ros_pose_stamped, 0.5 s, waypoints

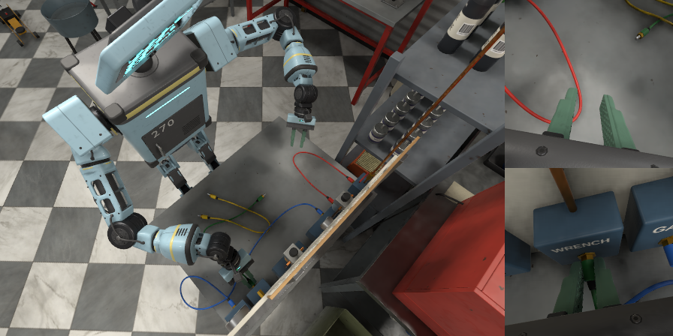R 658 -175 64, 67 0 -74, 1 -100 1, 14. L 409 340 125, 37 -53 -76, -81 -59 1, 29. Base. Camera 717 -178 1096, -33 28 -90, 69 72 -3
right_pose: {position: {x: 0.6583, y: -0.1749, z: 0.0638}, orientation: {x: 0.934, y: 0.006, z: 0.357, w: 0.001}}
right_gripper: {position: 0.0143}
left_pose: {position: {x: 0.4090, y: 0.3396, z: 0.1249}, orientation: {x: 0.839, y: -0.423, z: 0.304, w: 0.161}}
left_gripper: {position: 0.0286}
base: {forward: 0.0000, left: 0.0000, turn_left: 0.000}

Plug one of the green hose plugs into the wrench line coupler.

right_pose: {position: {x: 0.6583, y: -0.1751, z: 0.0638}, orientation: {x: 0.934, y: 0.006, z: 0.357, w: 0.001}}
right_gripper: {position: 0.0263}
left_pose: {position: {x: 0.4089, y: 0.3396, z: 0.1250}, orientation: {x: 0.839, y: -0.423, z: 0.304, w: 0.161}}
base: {forward: -0.0001, left: 0.0000, turn_left: 0.000}
